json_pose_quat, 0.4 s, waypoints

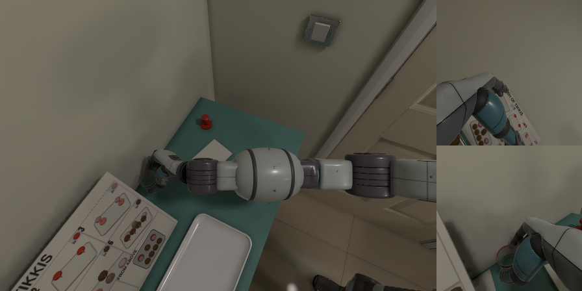R 935 -21 83, 48 49 -73, 71 -70 0, 34, tips 21 19 153, 22 93 155, 9 55 83. L 641 442 250, 60 -79 11, -78 -61 -14, 119, tips 21 13 152, 30 -130 154, 6 -130 154. Base. Camera 578 119 767, 26 -44 -86, -89 -45 -4
{"right": {"position": [0.935, -0.021, 0.083], "rotation": [0.142, -0.858, -0.359, -0.338], "gripper": 0.034, "thumb": [0.021, 0.019, 0.153], "index": [0.022, 0.093, 0.155], "middle": [0.009, 0.055, 0.083]}, "left": {"position": [0.641, 0.442, 0.250], "rotation": [0.284, 0.577, -0.339, 0.687], "gripper": 0.119, "thumb": [0.021, 0.013, 0.152], "index": [0.030, -0.130, 0.154], "middle": [0.006, -0.130, 0.154]}, "base": [0.000, 0.000, 0.000]}

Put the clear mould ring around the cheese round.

{"right": {"position": [0.861, -0.071, 0.118], "rotation": [0.128, -0.872, -0.326, -0.341], "gripper": 0.019, "thumb": [0.022, 0.031, 0.152], "index": [0.023, 0.081, 0.153], "middle": [0.009, 0.055, 0.080]}}
